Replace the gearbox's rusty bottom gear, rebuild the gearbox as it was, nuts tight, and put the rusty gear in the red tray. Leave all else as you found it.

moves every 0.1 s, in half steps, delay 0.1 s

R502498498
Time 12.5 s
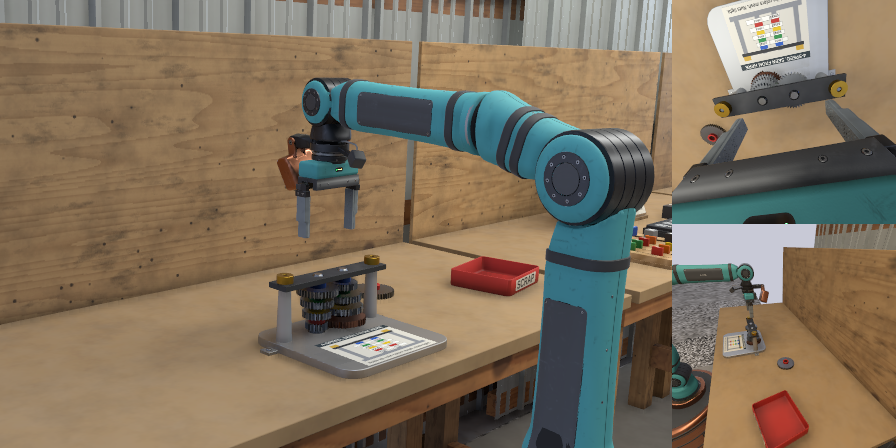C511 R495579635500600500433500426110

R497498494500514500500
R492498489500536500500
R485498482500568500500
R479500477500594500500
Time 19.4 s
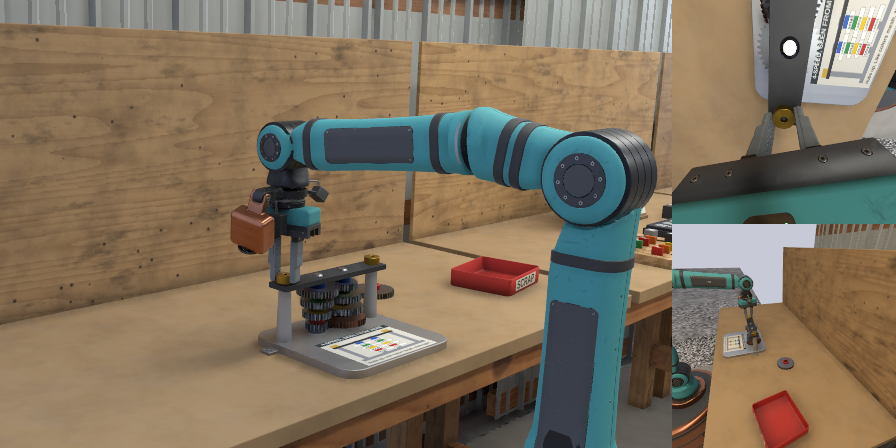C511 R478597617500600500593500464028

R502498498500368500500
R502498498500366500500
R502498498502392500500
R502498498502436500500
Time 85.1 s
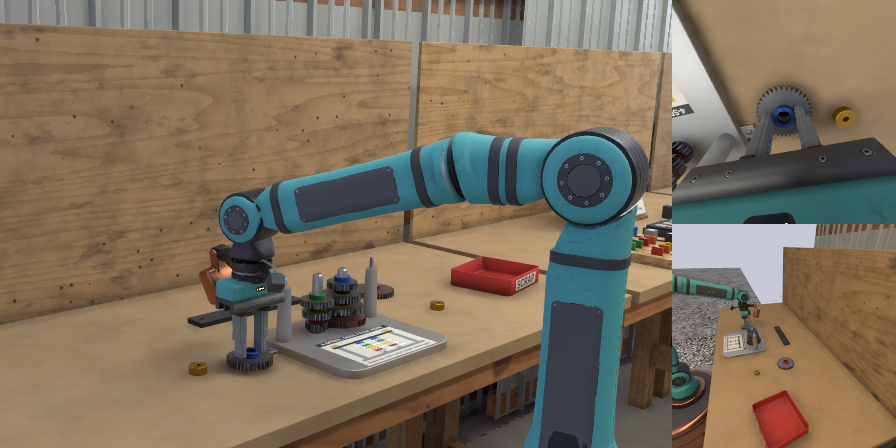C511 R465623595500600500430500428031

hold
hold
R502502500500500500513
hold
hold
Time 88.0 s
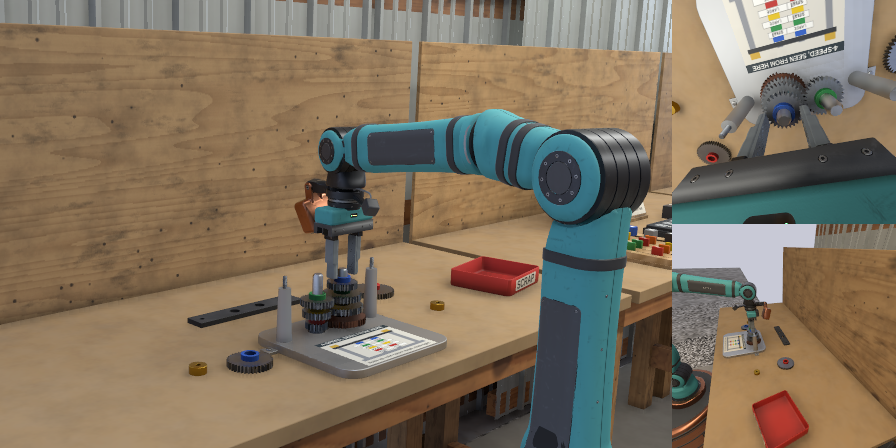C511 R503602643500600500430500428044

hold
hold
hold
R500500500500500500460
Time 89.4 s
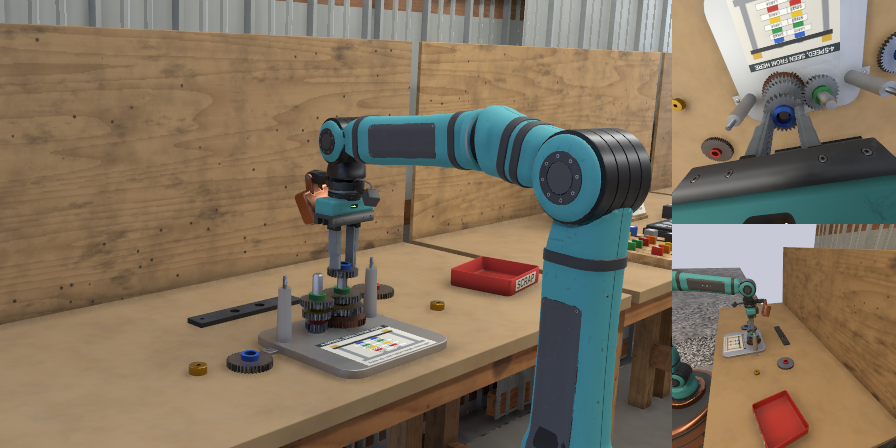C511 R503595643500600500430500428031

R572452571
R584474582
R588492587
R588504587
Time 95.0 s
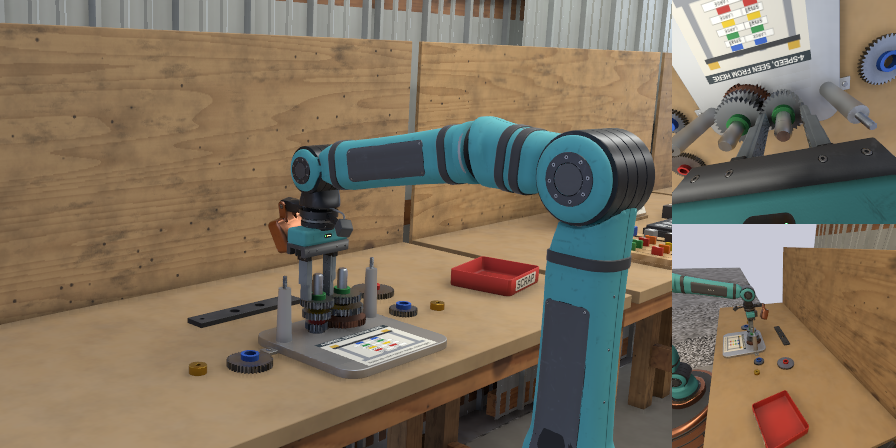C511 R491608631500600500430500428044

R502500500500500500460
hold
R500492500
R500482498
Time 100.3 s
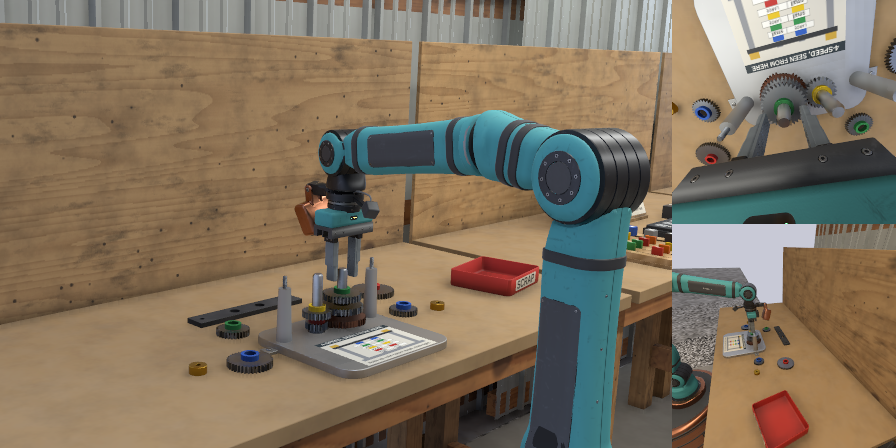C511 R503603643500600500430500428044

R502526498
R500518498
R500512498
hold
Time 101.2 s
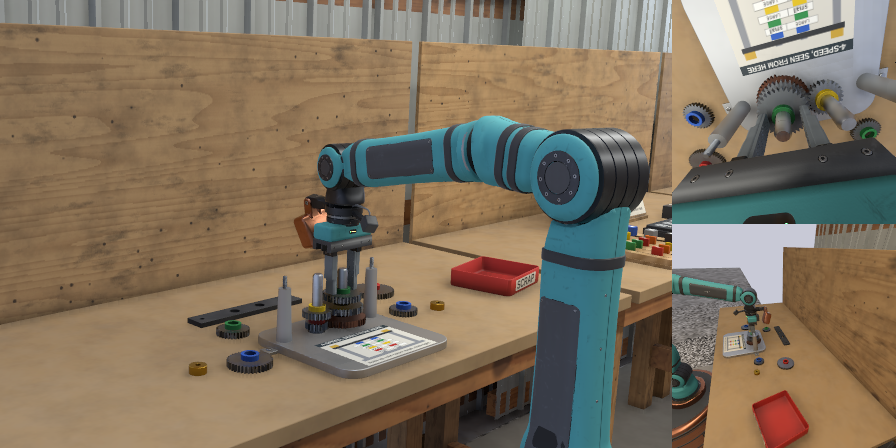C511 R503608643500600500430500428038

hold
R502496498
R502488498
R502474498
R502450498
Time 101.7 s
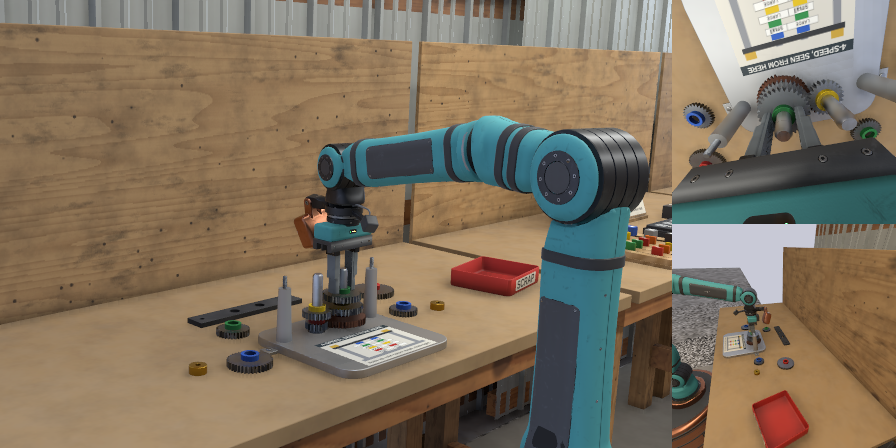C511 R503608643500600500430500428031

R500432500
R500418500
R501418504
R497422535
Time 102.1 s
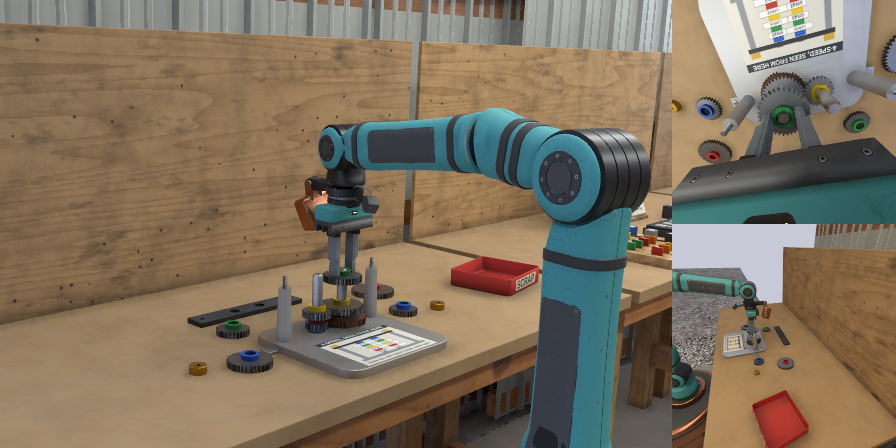C511 R503598643500600500430500428031

R491432572
R488454607
R486480621
R486514621
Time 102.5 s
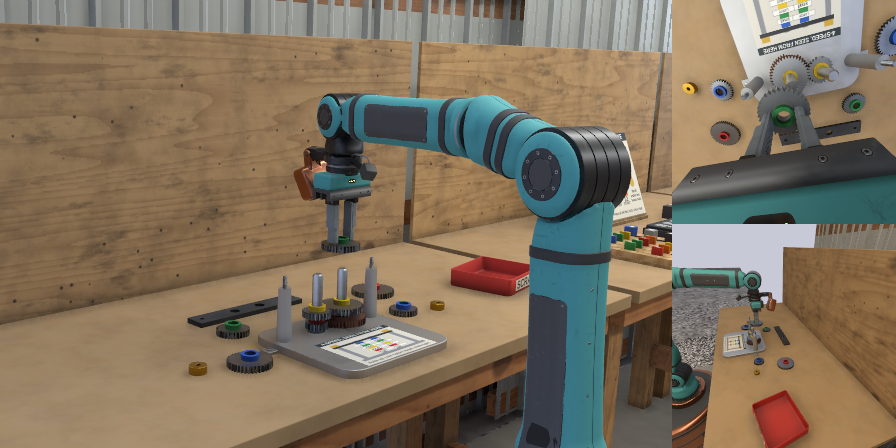C511 R501587651500600500430500428031

R487544613
R490578588
R492602564
R495618539
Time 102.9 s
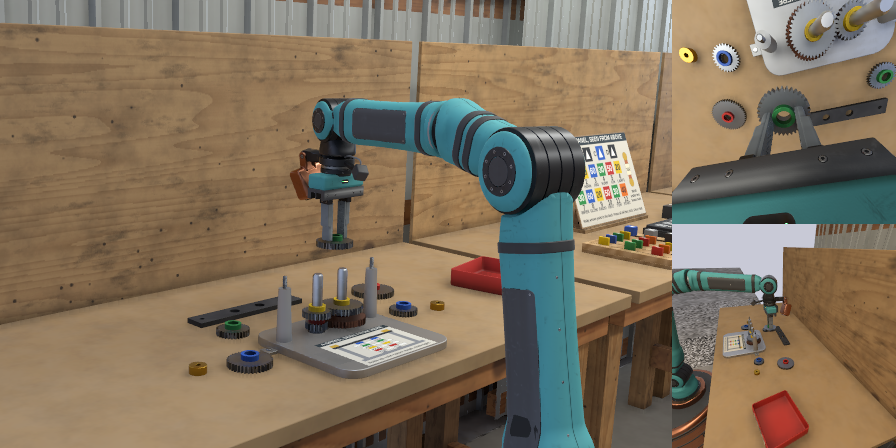C511 R498592674500600499430500429031

R499622522
R499610510
R500590502
R500564498
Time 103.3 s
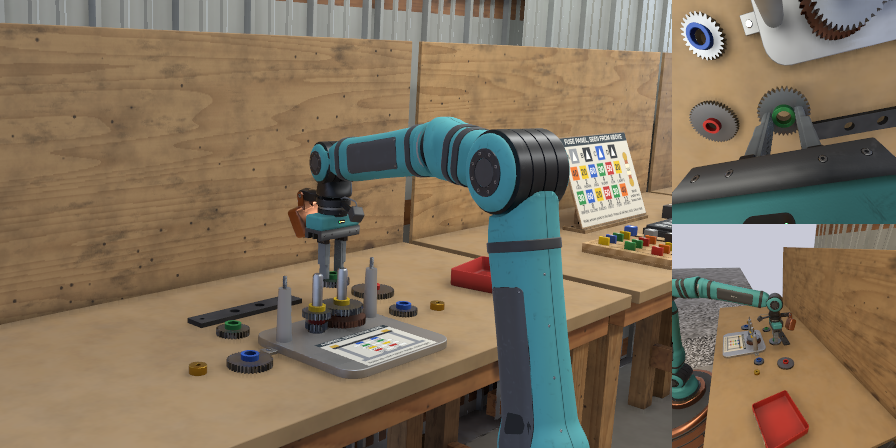C511 R498614681500600500430500428031

R501542496
R501524496
R502512498
hold
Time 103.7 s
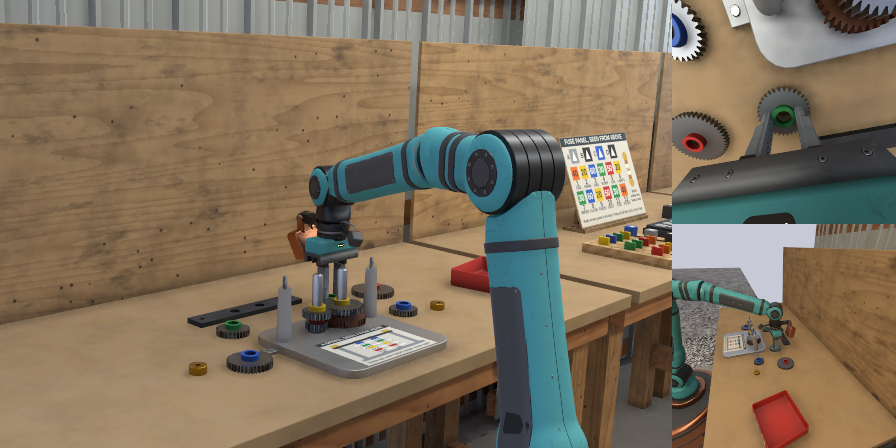C511 R498624680500600500430500428031

hold
R500500498500500500513
hold
hold
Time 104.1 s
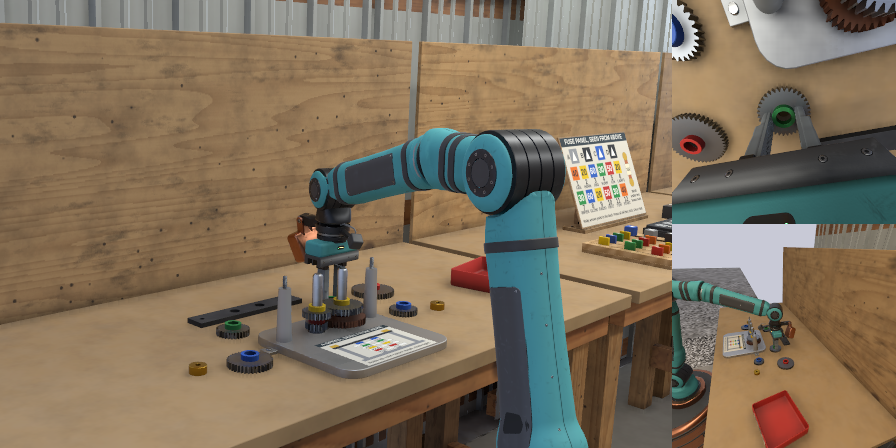C511 R498625681500600500430500428031

hold
R502494498
R502476498
R501450496
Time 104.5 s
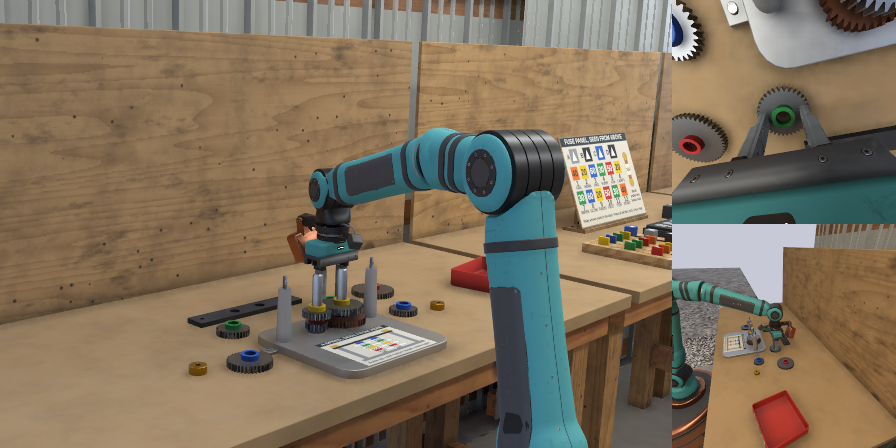C511 R498625681500600500430500428044

R501414492
R498388484
R496374472
R494378454
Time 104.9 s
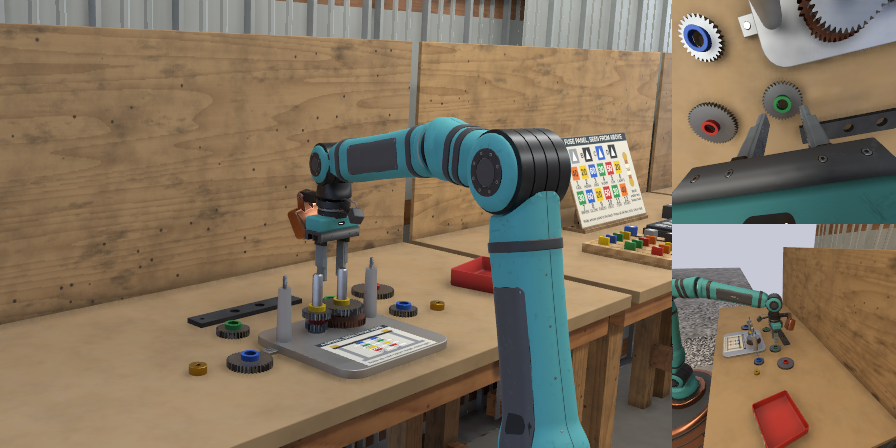C511 R497609679500600500430500428044

R492396428
R489422405
R487454385
R485480375
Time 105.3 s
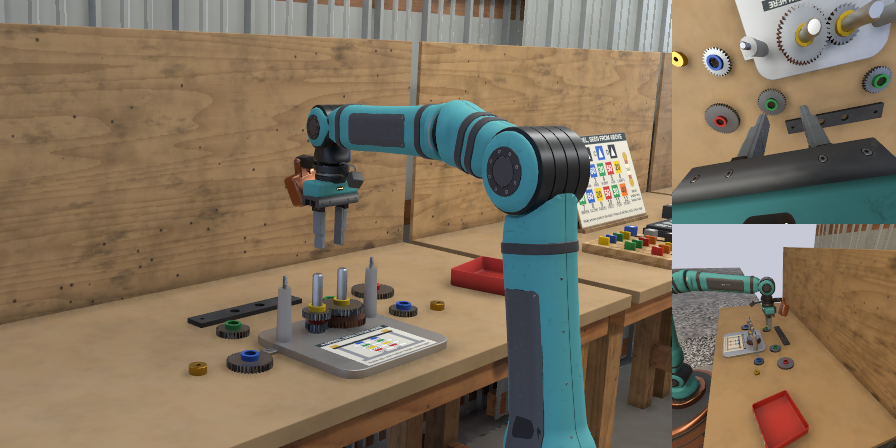C511 R496592666500600500430500428044

R484496369
R484506369
R484524377
R486546395
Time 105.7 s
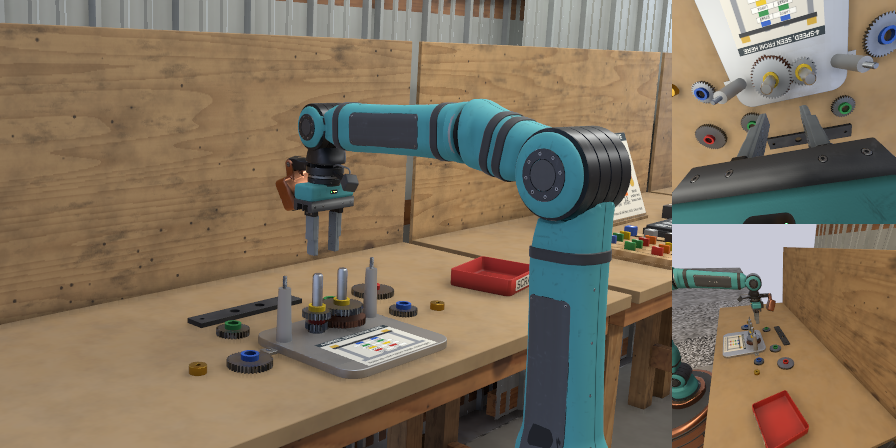C511 R493591642500600500430501428044

R493568432
R498580468
R501580492
R502568498
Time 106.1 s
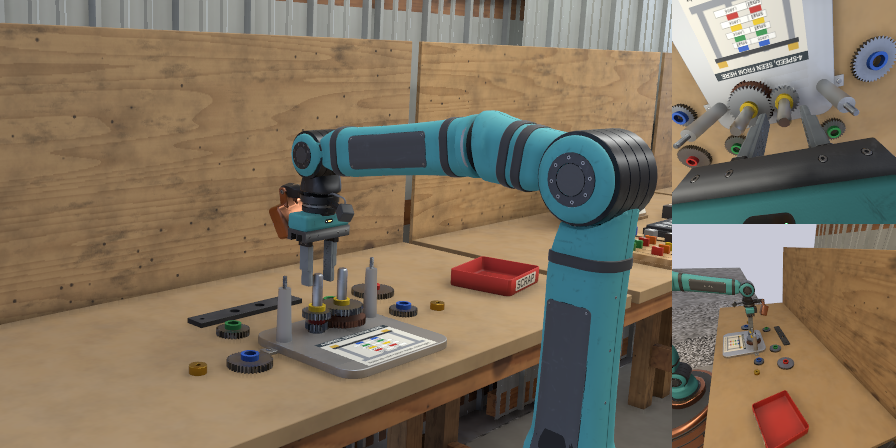C511 R492604631500600500430500428044

R502548500
R502532500
R500520500
R500512498
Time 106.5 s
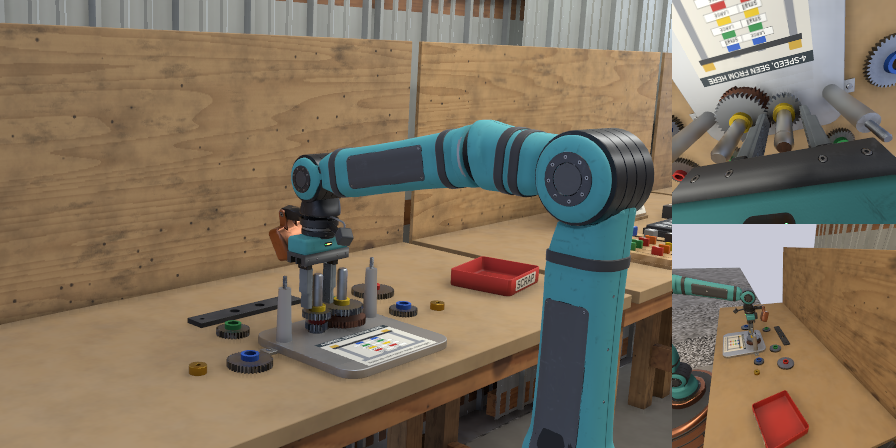C511 R492613631500600500430500428044

hold
R502500498
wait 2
R502498500500500500460
R502498500500500500460
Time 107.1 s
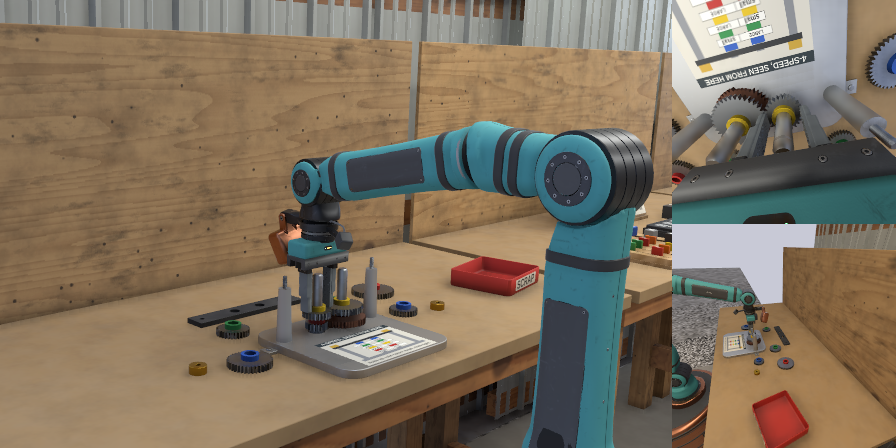C511 R492614631500600500430500428044

R502498500500500500460
R502498498500500500490
R500490498500500500490
R500476498500500500490
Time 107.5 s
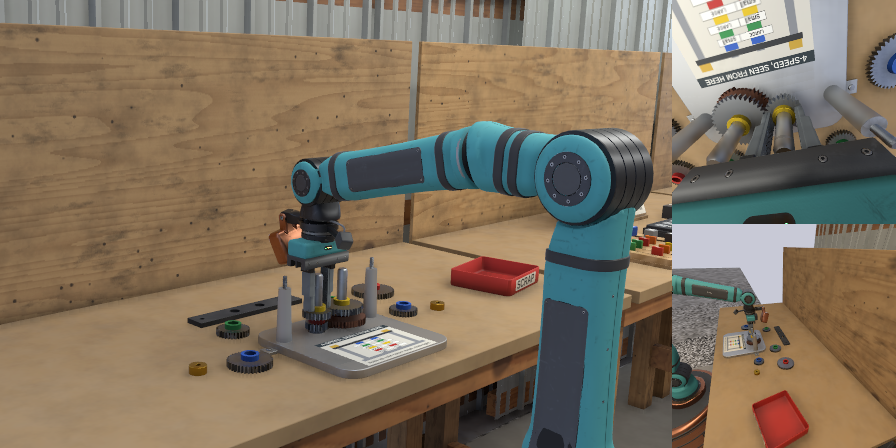C511 R492614631500600500430500428030

R500452500
R502424500
R502404500
R502394498
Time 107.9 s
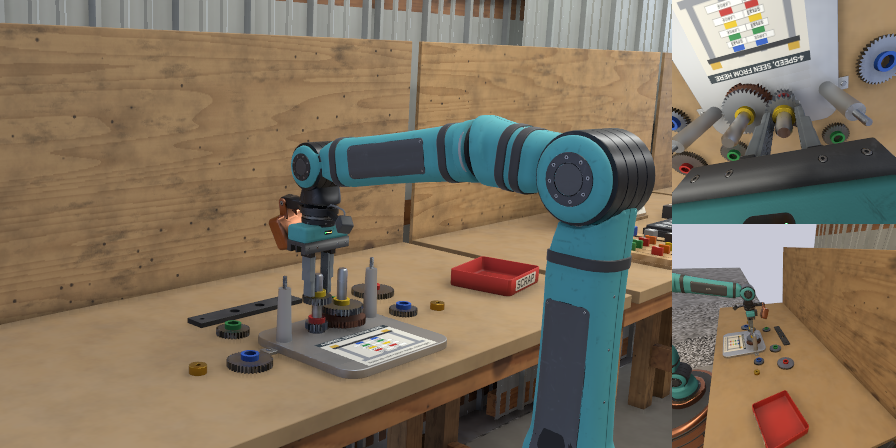C511 R492605631500600500430500428030

R487400508
R463414525
R433442545
R415470558
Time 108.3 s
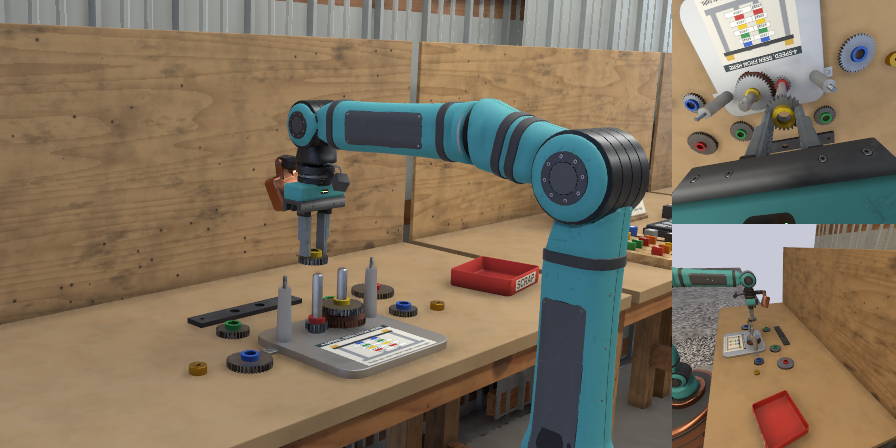C511 R488588634500600500430500428030

R411506558
R421542555
R437576543
R456596530
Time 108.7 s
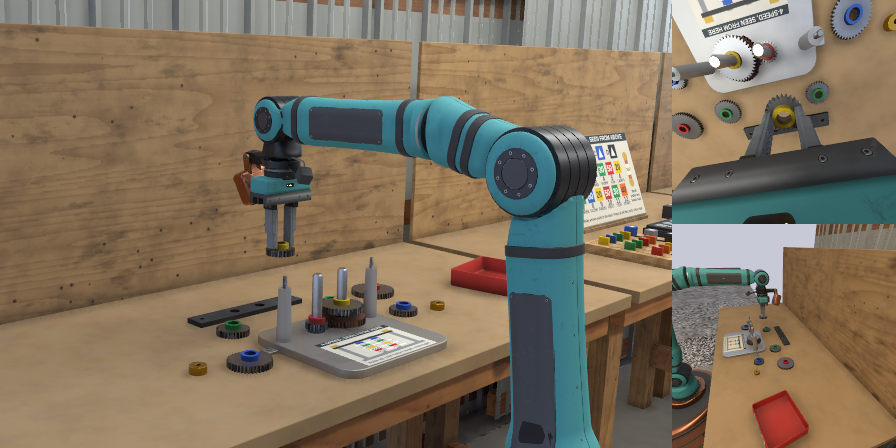C511 R472590645501600500430500428030

R470610518
R483614510
R491608505
R496590501
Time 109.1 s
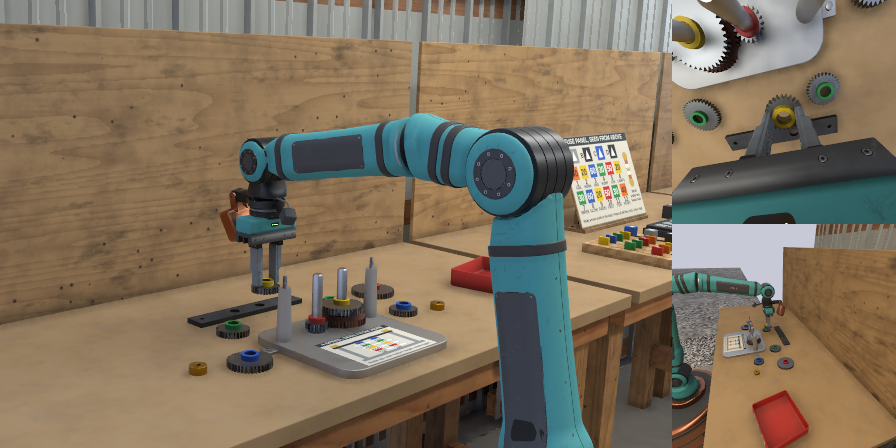C511 R466610648501600500430500428030

R500568500
R502548498
R502530500
R502518498
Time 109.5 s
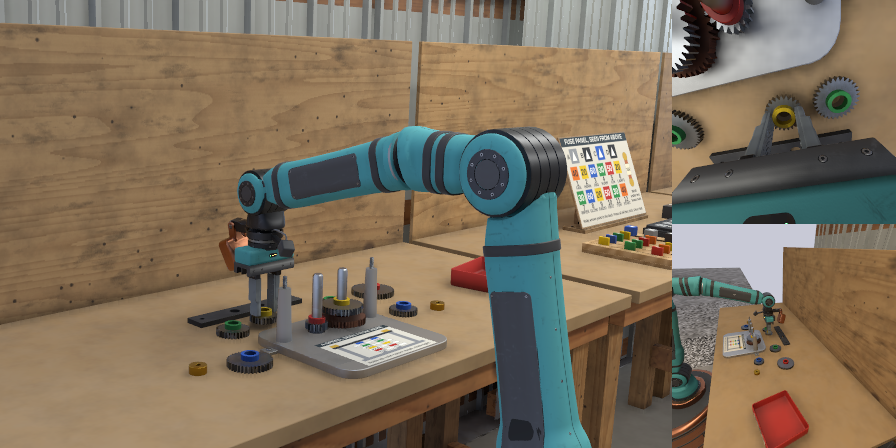C511 R466623648500600500430500428030

R502508498
R502504498
hold
hold
R500500500500500502514
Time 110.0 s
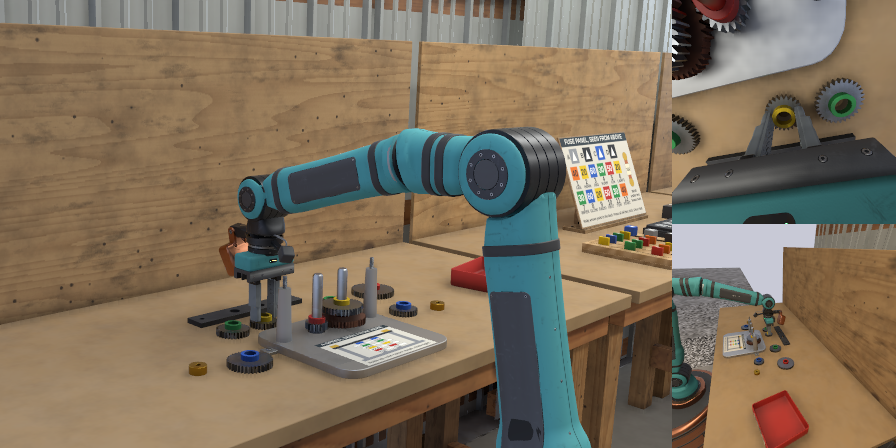C511 R466625648500600500430500428030

hold
hold
R502498498
R502486498
R504464497
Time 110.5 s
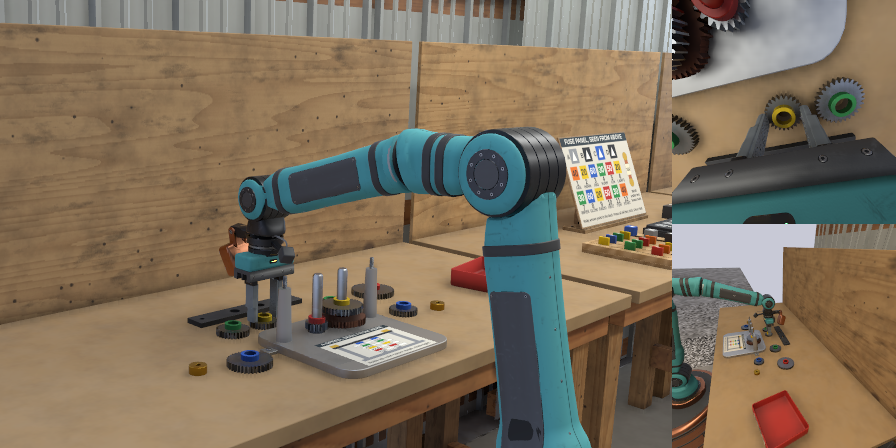C511 R466625648500600500430500428044

R506432497
R510400497
R520380495
R533374494
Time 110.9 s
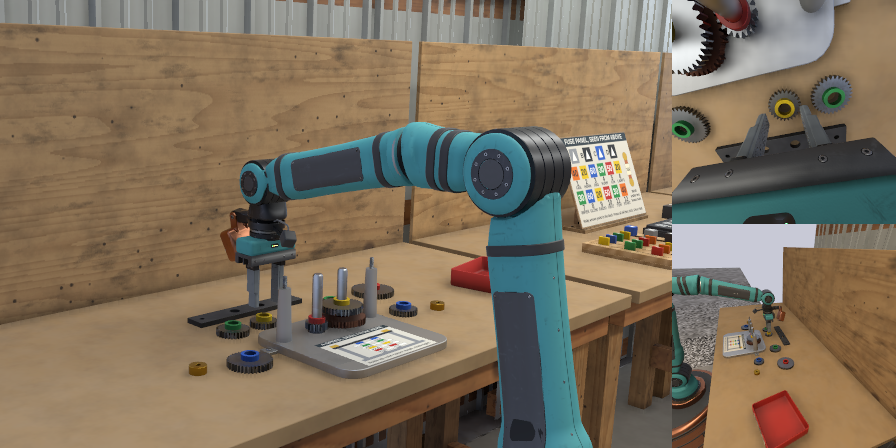C511 R467615648499600500430500428044

R557388490
R581408487
R605438484
R618470480
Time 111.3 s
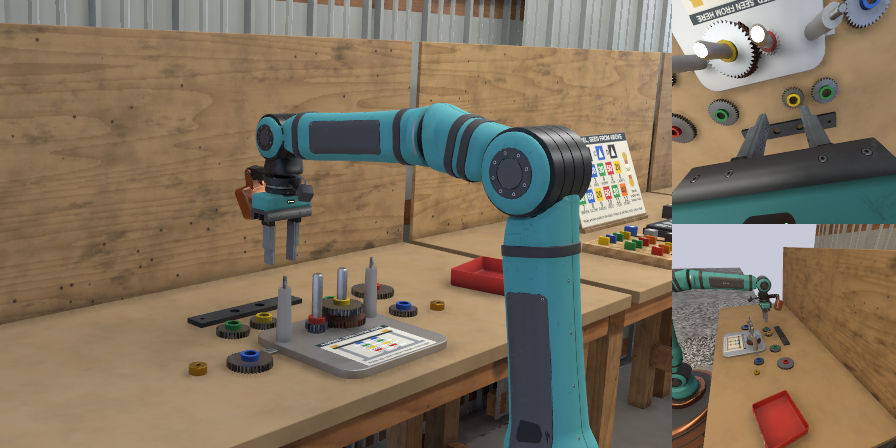C511 R476595647499600500430499428044

R622504480500500498500
R614534479
R587558484
R549576489
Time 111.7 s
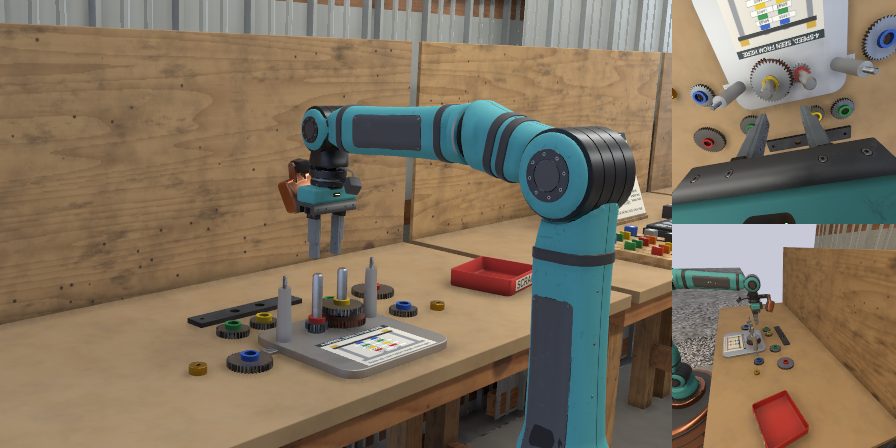C511 R497593644499600500430499428044

R518580496
R502574498
R500558500
R500540500
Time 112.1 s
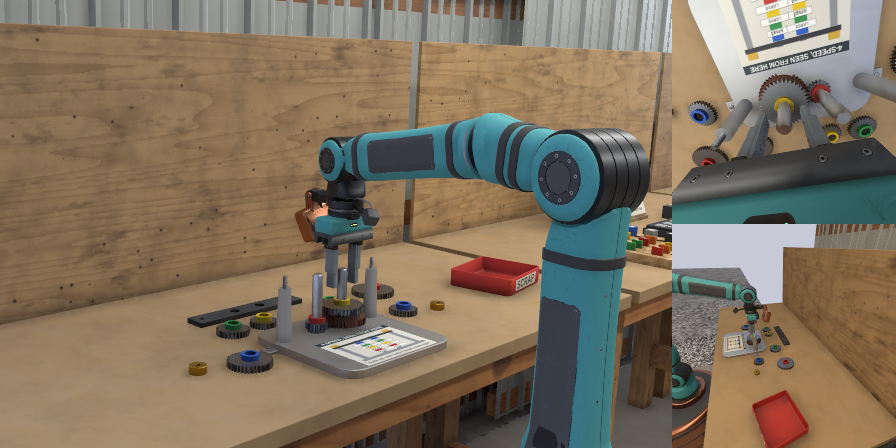C511 R503605643500600500430500428044

R502526498
R502514498
R502508498
hold
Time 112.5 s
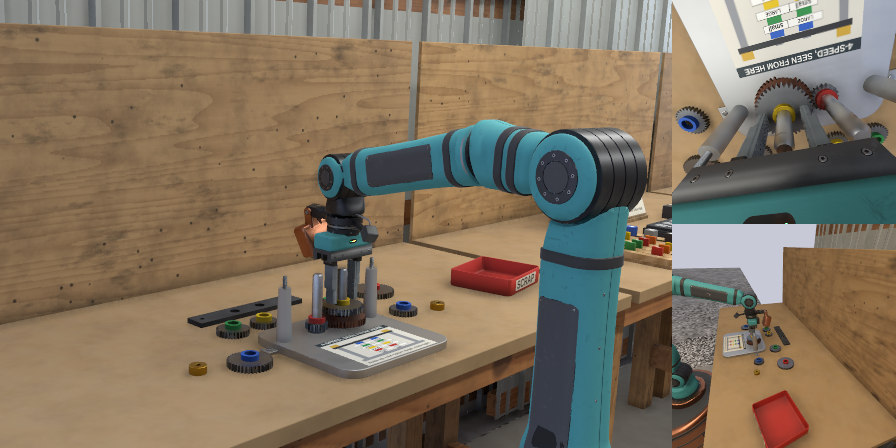C511 R503613643500600500430500428044

hold
hold
R500498498500500500460
R500498498500500500460
R500498498500500500460
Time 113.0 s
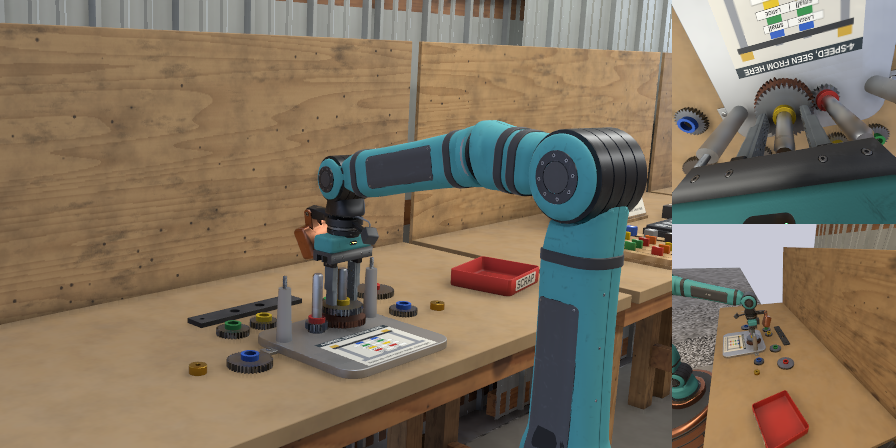C511 R503614643500600500430500428043

R502498498500500500490
R502496498500500500490
R502484498500500500490
R502466500
R502436500
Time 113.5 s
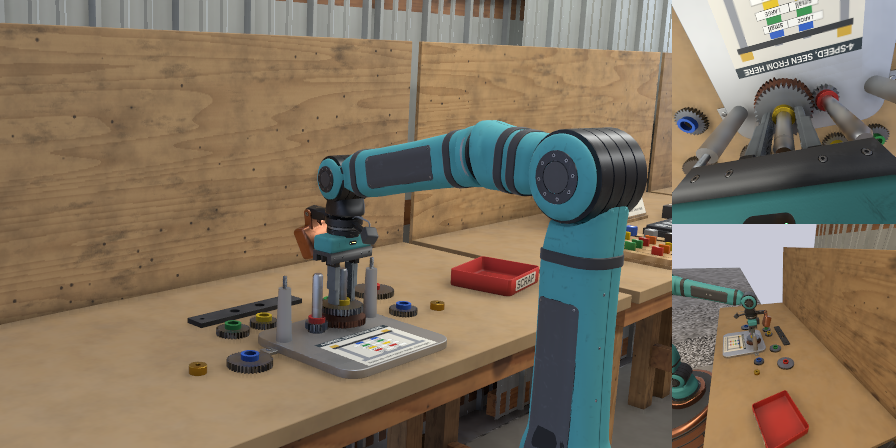C511 R503614643500600500430500428031

R500412500
R500392498
R496392503
R479404521
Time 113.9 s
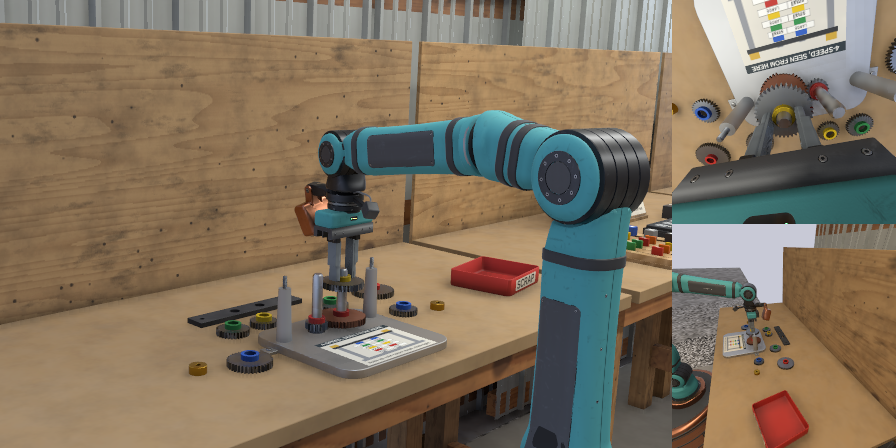C511 R503600643500600500430500428031

R455426544
R432456566500500500500
R421484575
R425522571
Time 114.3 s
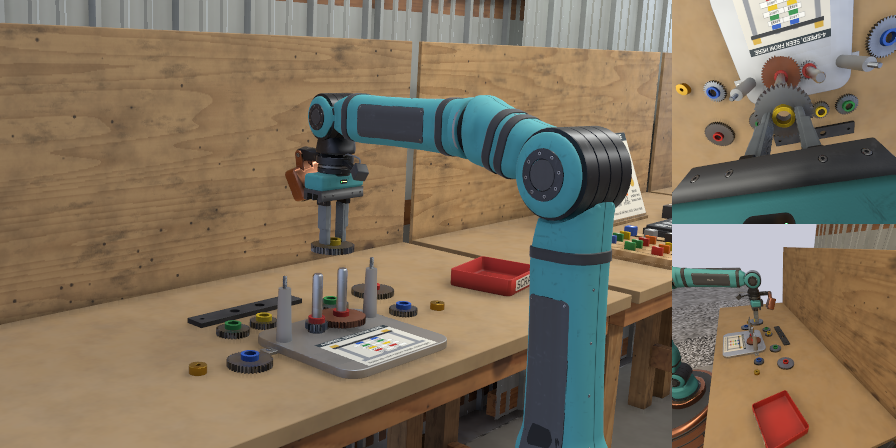C511 R498586648500600500430500428031

R436556561
R452586545
R466602533
R480612519
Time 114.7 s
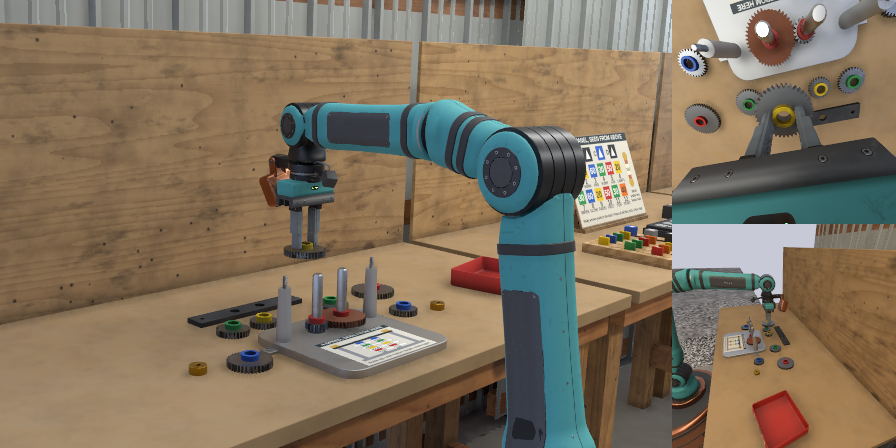C511 R483594661500600500430500428031

R489614510
R496600503
R498582500
R502558498
